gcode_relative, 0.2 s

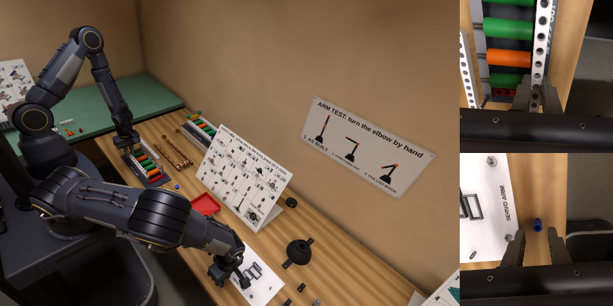R 361 -513 55, 0 0 -100, -100 -3 0, 30. L 360 231 73, -1 3 -100, -100 -3 0, 14. Base. Camera 84 -747 930, 53 54 -65, 76 -64 10

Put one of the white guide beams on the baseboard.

T2 G91 G1 X-0.4 Y-0.6 Z-11.8 A0.0 B0.0 C0.0 S0.4
